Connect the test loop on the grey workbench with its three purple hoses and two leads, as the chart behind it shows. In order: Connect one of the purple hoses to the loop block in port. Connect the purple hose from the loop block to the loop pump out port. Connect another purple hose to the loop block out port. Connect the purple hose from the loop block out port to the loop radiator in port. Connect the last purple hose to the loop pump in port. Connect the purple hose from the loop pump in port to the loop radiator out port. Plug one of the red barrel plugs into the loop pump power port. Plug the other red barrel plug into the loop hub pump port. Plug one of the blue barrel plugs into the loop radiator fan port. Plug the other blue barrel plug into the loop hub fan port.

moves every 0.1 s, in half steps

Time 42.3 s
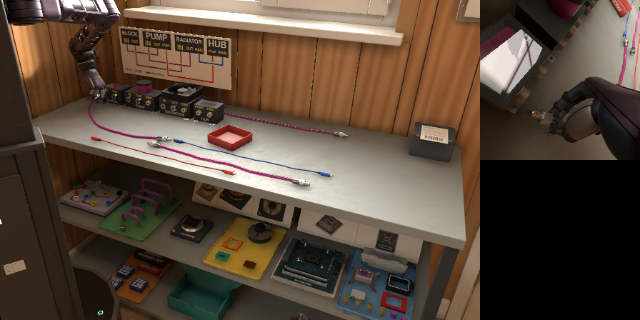C529 R362640625468594513582534453007t508528604i520545605m506549606r491536547l482535543e391553588

hold
R500498500498504500500
R500498500496510502500
R500500500492514502500e488500505
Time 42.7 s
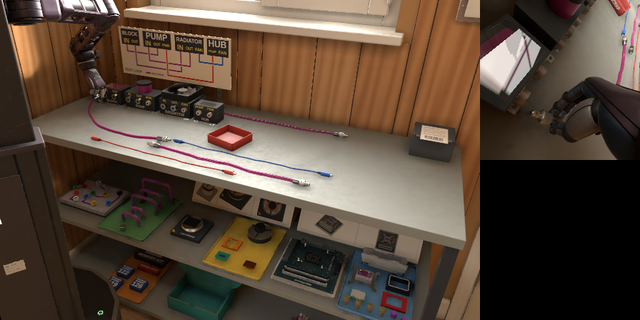C529 R362640625468594513580534451007t508528604i520545605m506549606r491536547l482535543e391553588

R502500500492514504500
R502498502492514504500
R502498502492514504500e490502504
R502498502492516504500
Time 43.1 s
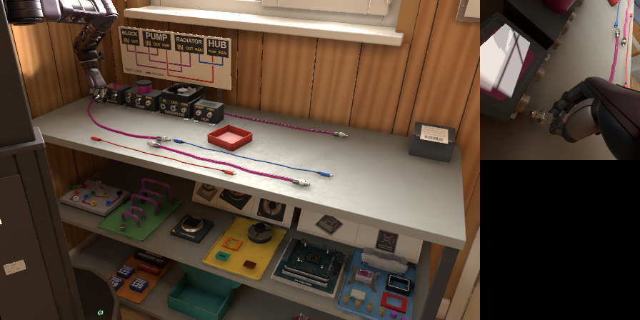C529 R362640626467594510574533441007t508528604i520545605m506549606r491536547l482535543e389553589

R502496502492516504500
R502498500492512502500
R502498500494510502500e490500502
hold
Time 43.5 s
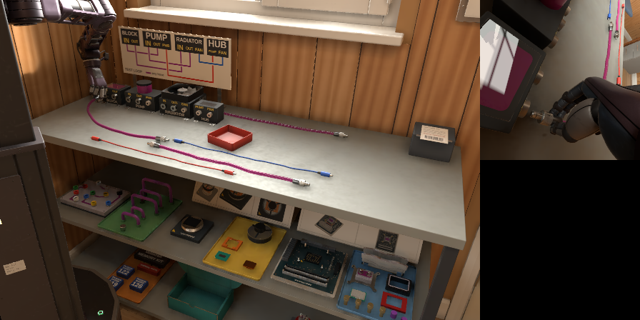C529 R363640626466594509568531433007t508528604i520545605m506549606r491536547l482535543e387554589

hold
hold
R500500504498504500500
R502500508496508502500
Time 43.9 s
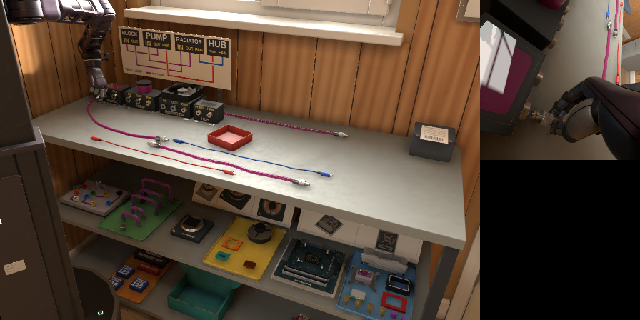C529 R363640627465593508566531431007t508528604i520545605m506549606r491536547l482535543e386554590

R505500512
R507498512
hold
R500498502
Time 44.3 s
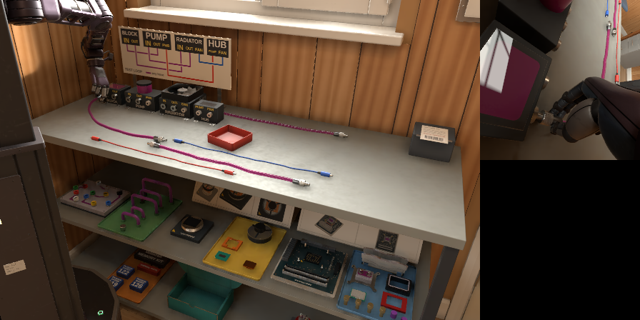C529 R364640629465593508564530429007t508528604i520545605m506550606r491536547l482535543e384555590

hold
hold
hold
R507498522
R514496539
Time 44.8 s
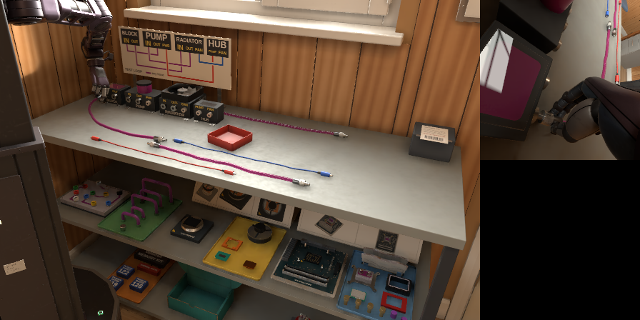C529 R364640630465593508564530429007t507528604i520545605m506550606r491536547l482535543e383556590

R509496534
R507496524t513540475i494477488m497473484
hold
hold
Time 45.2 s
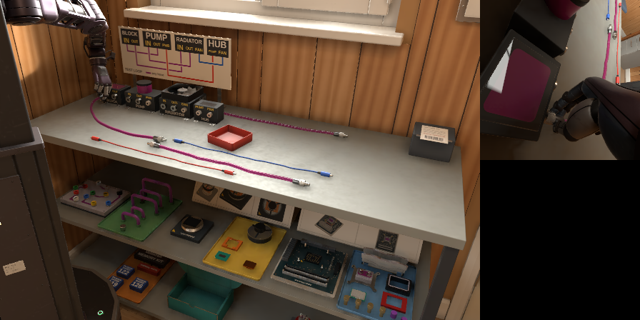C529 R365640633464593507564529429006t505531603i520547606m506553608r491536547l482535543e379559590

R500498506
R498498496
R496498492
R496498492
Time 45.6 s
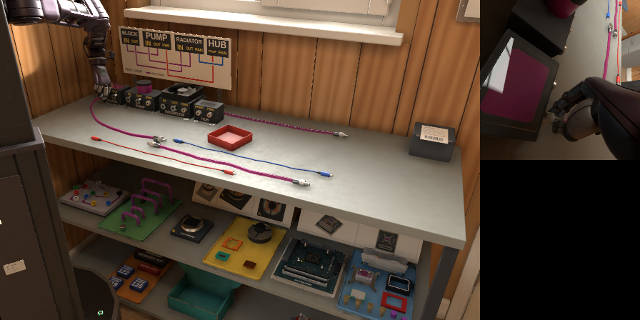C529 R365640632465593508563530429006t506531603i521546606m506552607r491536547l482535543e382557590

hold
R496498494
hold
R496498494500500500500
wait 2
R498498496t511537479i494479490m497476486r500500501
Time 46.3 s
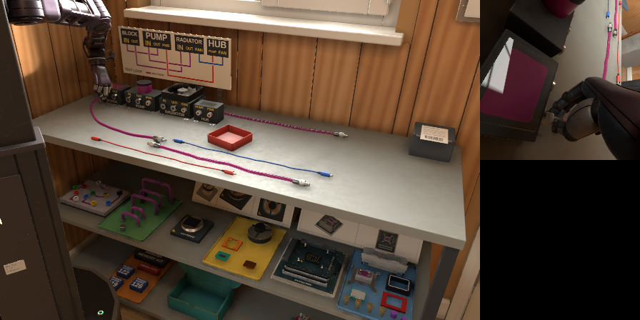C529 R365640632465593508563530429006t507530604i521546606m507552607r491536547l482535543e382556590

R500498498t508520492i497493496m498488493l500500502
Rt506497500i500507499m499503497r500499504l501498506
R498498498t506488501i500513499m499509498r500498505
Rt507486501i500515499m499509498r500499504l500499503
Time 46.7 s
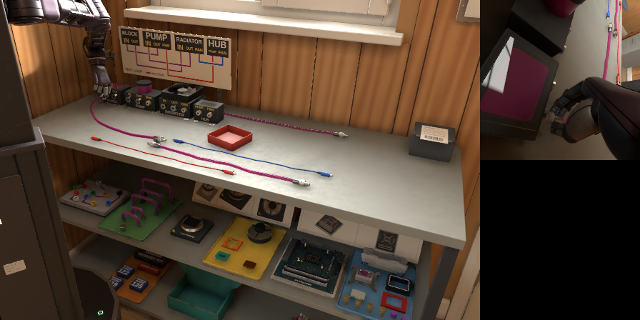C529 R365640632465593508563530429015t510527604i521552605m506555605r492535551l482533547e382557590

Rt505488500i499510500m499507499l500500501
Rt501496500i499504500m500502500r500500502l500500502
hold
Rt499502500i500499500
Rr500500501
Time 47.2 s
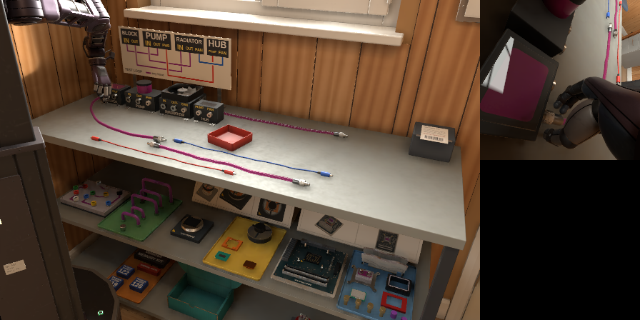C529 R365640632465593508563530429032t513517604i520561605m505561605r492535554l482533550e382557590

Rr500500501
R502498498
Rr500499501
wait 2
R504486496
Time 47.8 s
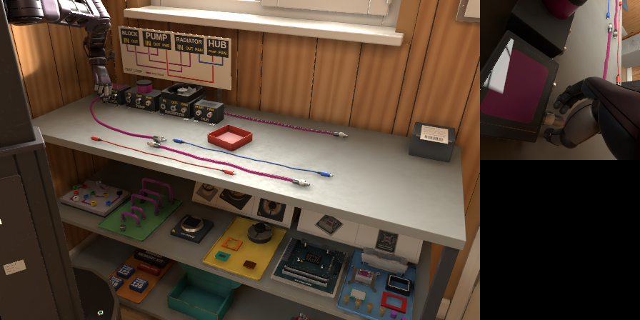C529 R365640632465593508563530429030t513518604i520561605m505561605r492534555l482533550e382557590

R508472494e518470501
R510458490e526454501
R505452484e532456499
R497452474e538458492
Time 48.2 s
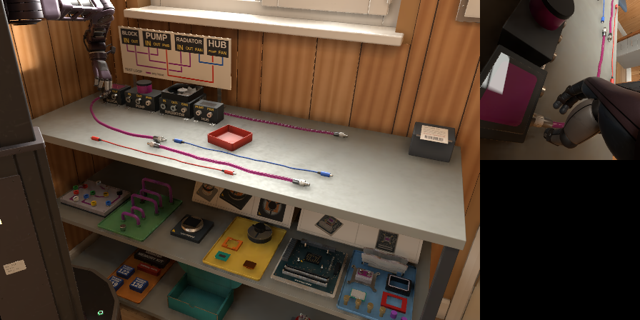C529 R367633631465593508563530429030t513518604i520561605m505561605r492534555l482533550e387549590

R489454468
R487462471
R489472476500500500500
R493484486
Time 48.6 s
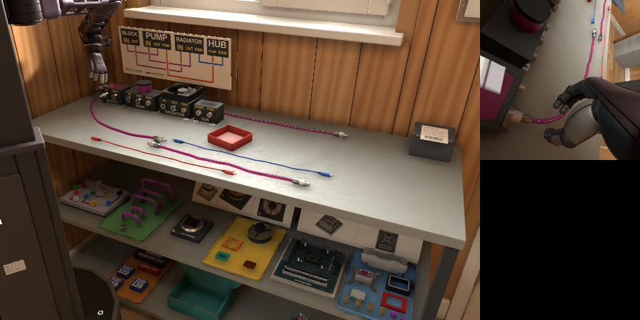C529 R365625625465593509563530429030t513518604i520561605m505561605r492534555l482533550e393543589

hold
hold
hold
B498498496
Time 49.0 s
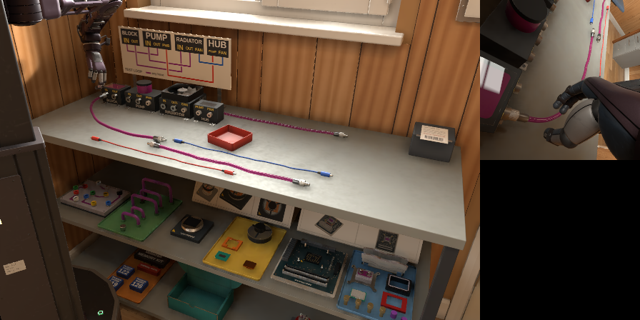C529 R365624625465593508563530429030t513518604i520561605m505561605r492534555l482533550e394542588

B492493483
R502498496 B483486465
B475480448
B470476438
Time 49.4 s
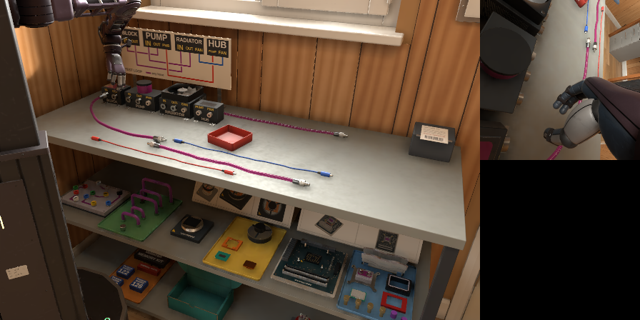C529 R390624617466593512555530422030t513518604i520561605m505561605r492534555l482533550e411542580

B468474435
B470475439
B475479448
B483486463
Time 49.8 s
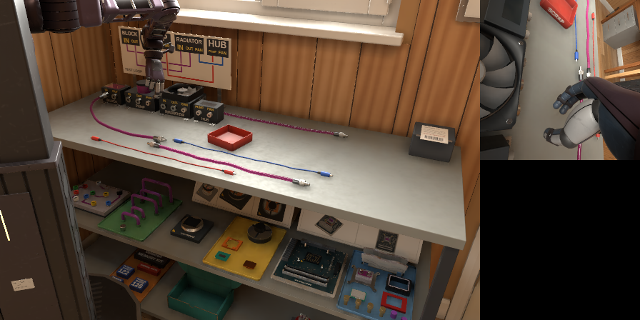C529 R427624600468593518541531414030t513518604i520561605m505561605r492534555l482533550e442542560

B492494482
hold
hold
hold
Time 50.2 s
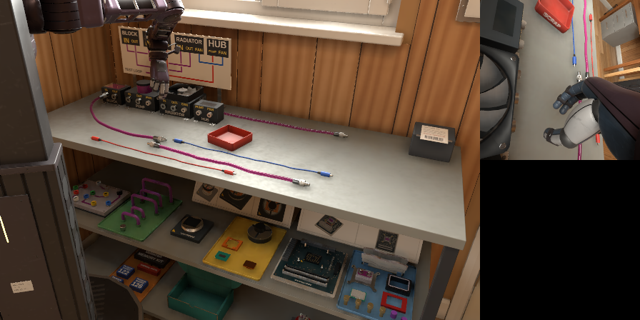C529 R429624599469593518540530413030t513518604i520561605m505561605r492534555l482533550e447542555

hold
hold
hold
hold
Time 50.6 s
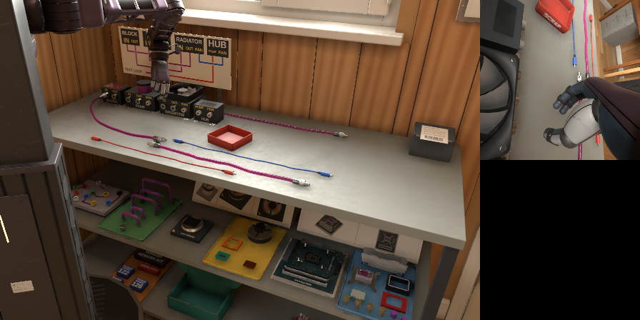C529 R429624599469593518540530413030t513518604i520561605m505561605r492534555l482533550e447542555

R498498488499506498500
R499496475498512494500
R500494458495520491500
R498494446492528490500
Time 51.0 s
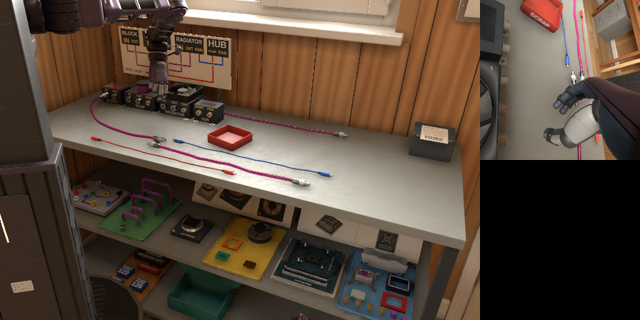C529 R430624594473595519534528410030t513518604i520561605m505561605r492534555l482533550e449541553

R497496439490532489500
R498500435490534489500
R498504435488534490500
R498506435488534490500
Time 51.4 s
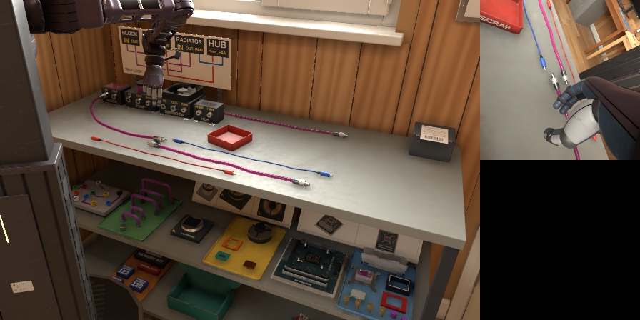C529 R430624580487598517511518402030t513518604i520561605m505561605r492534555l482533550e455541548

R498510435486534490500
R499514437487536492500
R499518437485536493500
R499520437485536493500
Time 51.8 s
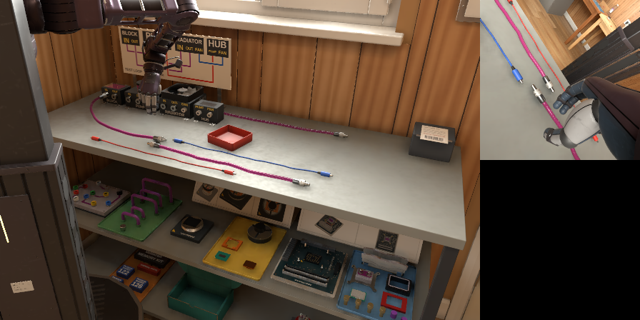C529 R430628567496600509486508401030t513518604i520561605m505561605r492534555l482533550e459542543

R499522439485534495500
R499522443486532497500
R499518456489524498500
R500512470493516498500e504500494
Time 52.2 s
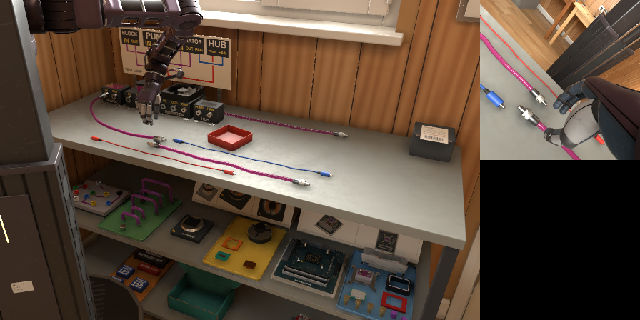C529 R430632557500600501467501406030t513518604i520561605m505561605r492534555l482533550e462544539

R499506485496508499500
R498502494
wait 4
R498500501
hold
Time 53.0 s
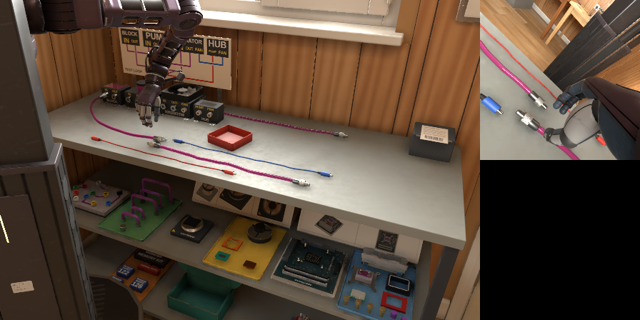C529 R431632555500600499465499406030t513518604i520561605m505561605r492534555l482533550e462544539

hold
hold
R503516497502502499500
R507536495e495522504
R509550495
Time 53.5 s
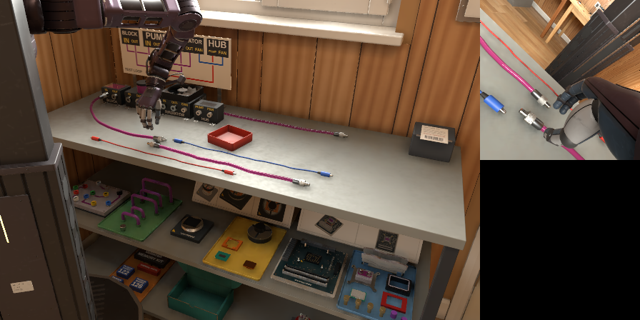C529 R431636555500600500464500407030t513518604i520561605m505561605r492534555l482533550e461546539

R505554496t499504500i500496500m500495500
R503546497
R500534500t500504500i500496500m500495500
R500518500t500504500i500496500m500495500
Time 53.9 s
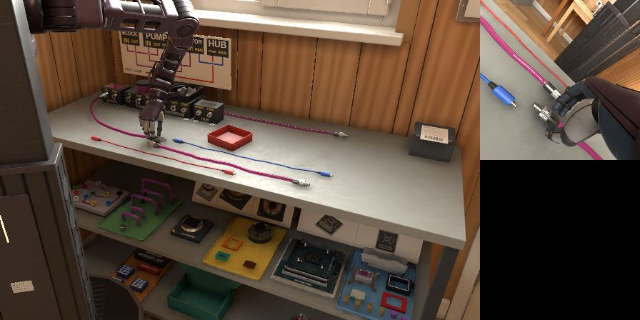C529 R433645555500600500464500407023t512522604i520557605m505556605r492534555l482533550e458550542

R497506499t500504500i500496500m500495500
Ri500496500m500495500
Rt500504500i500495500m500495500
Rt500504500i500495500m500495500
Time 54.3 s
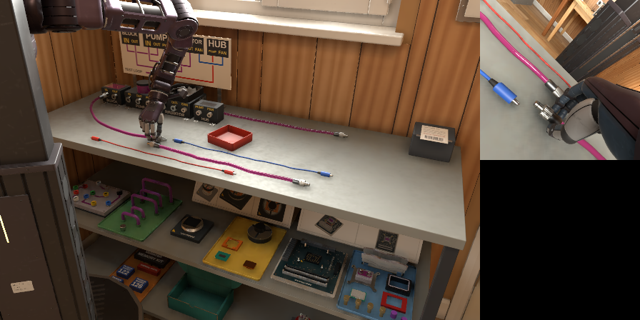C529 R432646555500600500464500407014t513525604i520552605m505551605r492534555l482533550e458551543

Rt500499500i500495500m500499500
Rt500501500i500499500m500499500
Rt502518494i499493497m499492496r500500499l500500499
Rt504533485i497487494m499485492r500500497l501500498
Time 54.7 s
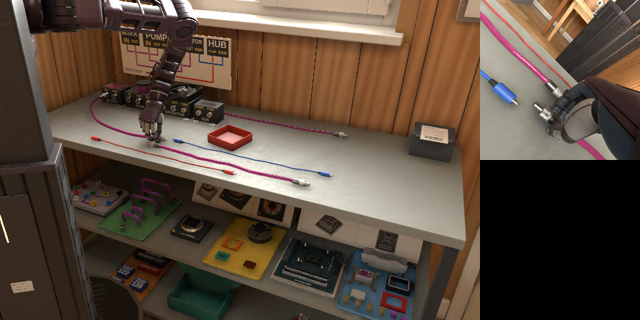C529 R432646555500600500464500407011t513526605i520549605m505549606r492534555l482533550e458551543

Rt506541475i496481490m499480487
Ri496480490m499479488l501500498
Rr500500498l501500498
Rt506539476r500500498
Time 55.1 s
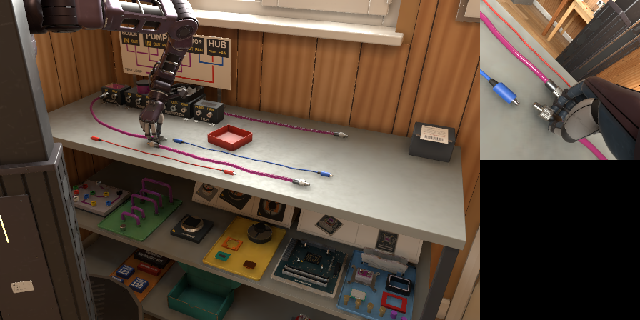C529 R432646555500600500464500407008t512529604i522548605m505549605r492534552l483533547e458551543

Ri494480490m499478487r500500498l500500498
R499488498
R498470501t507540475i494479490m499477487r500500498l500500498
R491452505502494499500
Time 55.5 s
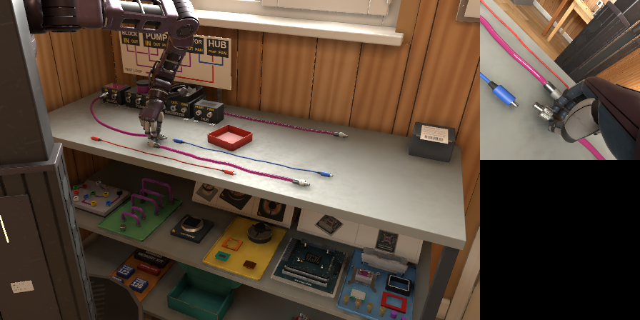C529 R432644555500600500464500407008t512529604i521549605m505549606r492533550l482533545e459550541

R484444514506484500500
R475456524510474499500m499477486r500501498l500501499
R467476533512468498500
R464492536514464497500
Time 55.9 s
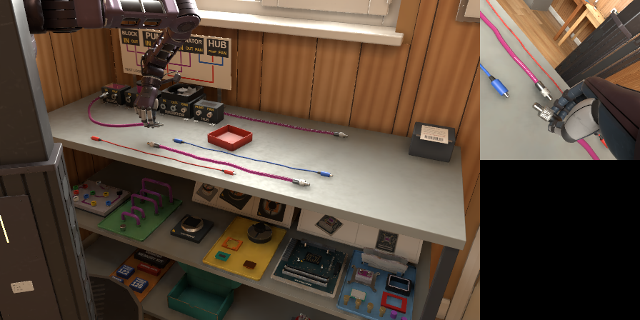C529 R428635559501600506479506402008t512528604i520548605m505549606r492534548l482534544e459546542

R464496536515462499500
R463496534515462499500
R464496536513464502500
R464496536513464502500t507541475i495478489r500501499l500501499
